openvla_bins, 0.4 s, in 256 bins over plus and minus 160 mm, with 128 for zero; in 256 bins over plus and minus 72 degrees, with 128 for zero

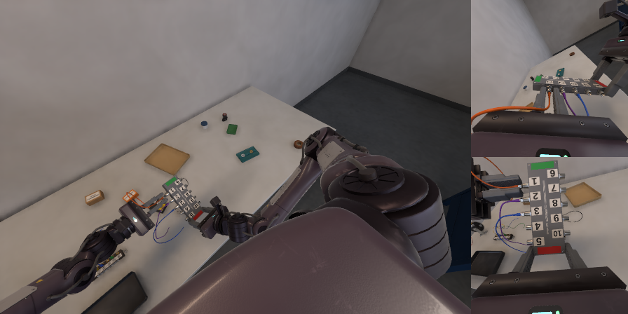R -143 225 679, -74 5 67, 57 -49 66, 60. L -261 147 633, 57 -49 66, 60 80 8, 14. Camera 847, 0 -63 -78

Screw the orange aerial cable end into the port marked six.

128 128 128 128 128 128 115 128 128 128 128 128 128 0
